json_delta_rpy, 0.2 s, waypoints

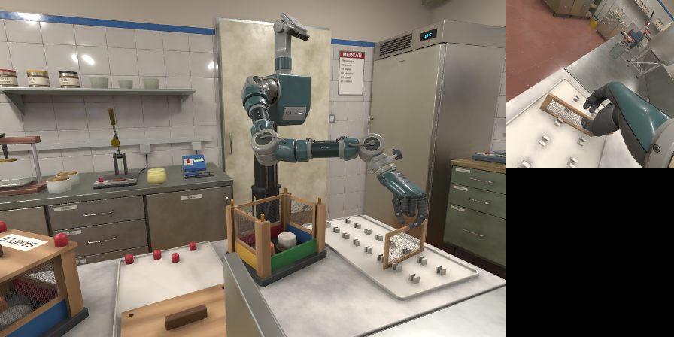R 688 -93 118, 6 0 -100, 100 -6 6, 16, tips 15 31 124, 24 63 126, 6 62 125, -9 40 66, -21 39 59. Base. Camera 1026 -809 406, -82 53 -19, 55 84 -2

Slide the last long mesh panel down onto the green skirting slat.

{"arm": {"position": {"x": -0.1, "y": 0.0, "z": -10.8}, "rotation": {"roll": 0.1, "pitch": 0.0, "yaw": 0.0}, "thumb": {"thumb_x": 0.0, "thumb_y": -0.1, "thumb_z": -0.2}, "index": {"index_x": 0.0, "index_y": -0.1, "index_z": 0.0}, "middle": {"middle_x": 0.0, "middle_y": 0.1, "middle_z": -0.2}, "little": {"little_x": 0.4, "little_y": -0.1, "little_z": -0.7}}}
